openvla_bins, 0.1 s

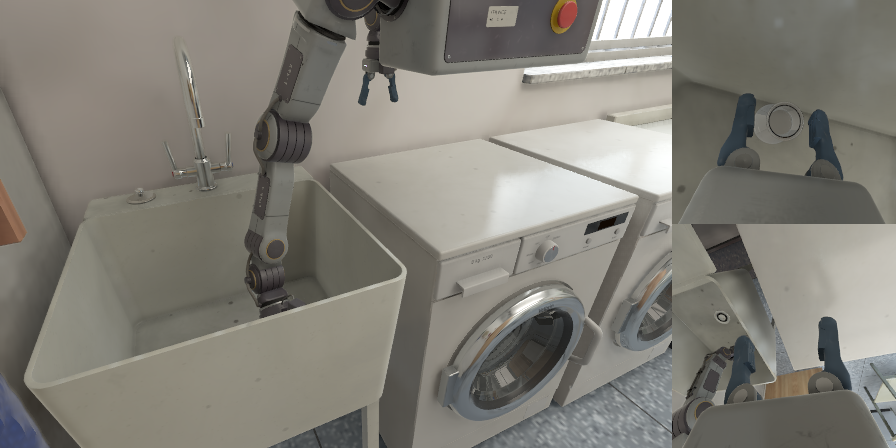R 104 -308 901, 2 87 49, 93 -20 32, 72. L -82 268 695, 33 92 -22, -90 23 -37, 60. Camera 1244, -2 -87 -49

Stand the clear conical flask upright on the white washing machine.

128 128 128 128 128 128 255 128 128 128 128 128 128 211
